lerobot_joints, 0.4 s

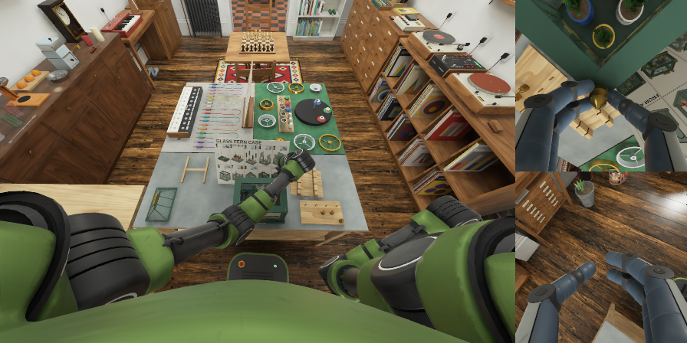R joints 58 0 126 -28 -74 155, 193 -662 370, -50 -44 -74, -61 79 -6, 12, tips 0 -15 146, 12 14 147, -12 14 147. L joints -43 26 73 -38 -94 -99, 526 -110 211, -2 -2 -100, 74 67 -3, 14, tips 0 15 145, 12 -17 146, -12 -15 146. Torso joints 816. Base. Camera 100 1 986, 51 3 -86, 5 -100 0
{"right_j1.pos": 57.7, "right_j2.pos": -0.1, "right_j3.pos": 126.0, "right_j4.pos": -27.5, "right_j5.pos": -74.1, "right_j6.pos": 154.5, "right_grip.pos": 9, "right_thumb_x.pos": 0.0, "right_thumb_y.pos": -14.8, "right_thumb_z.pos": 145.5, "right_index_x.pos": 11.5, "right_index_y.pos": 13.9, "right_index_z.pos": 146.8, "right_middle_x.pos": -11.5, "right_middle_y.pos": 13.8, "right_middle_z.pos": 146.7, "left_j1.pos": -43.1, "left_j2.pos": 26.2, "left_j3.pos": 73.2, "left_j4.pos": -38.0, "left_j5.pos": -94.4, "left_j6.pos": -99.3, "left_grip.pos": 11, "left_thumb_x.pos": 0.0, "left_thumb_y.pos": 15.0, "left_thumb_z.pos": 144.8, "left_index_x.pos": 11.5, "left_index_y.pos": -16.6, "left_index_z.pos": 146.0, "left_middle_x.pos": -11.5, "left_middle_y.pos": -14.6, "left_middle_z.pos": 146.3, "t1.pos": 816.4, "forward.pos": 0.0, "left.pos": 0.0, "turn_left.pos": 0.0}

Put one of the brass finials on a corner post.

{"right_j1.pos": 57.7, "right_j2.pos": -0.1, "right_j3.pos": 126.0, "right_j4.pos": -27.6, "right_j5.pos": -74.1, "right_j6.pos": 154.6, "right_grip.pos": 9, "right_thumb_x.pos": 0.0, "right_thumb_y.pos": -13.9, "right_thumb_z.pos": 145.0, "right_index_x.pos": 11.5, "right_index_y.pos": 14.0, "right_index_z.pos": 146.7, "right_middle_x.pos": -11.5, "right_middle_y.pos": 13.3, "right_middle_z.pos": 146.6, "left_j1.pos": -41.5, "left_j2.pos": 20.6, "left_j3.pos": 81.7, "left_j4.pos": -28.5, "left_j5.pos": -76.7, "left_j6.pos": -130.6, "left_grip.pos": 0, "left_thumb_x.pos": 0.0, "left_thumb_y.pos": 7.8, "left_thumb_z.pos": 142.0, "left_index_x.pos": 11.5, "left_index_y.pos": -9.6, "left_index_z.pos": 143.8, "left_middle_x.pos": -11.5, "left_middle_y.pos": -8.7, "left_middle_z.pos": 144.2, "t1.pos": 816.3, "forward.pos": 0.0, "left.pos": 0.0, "turn_left.pos": 0.0}
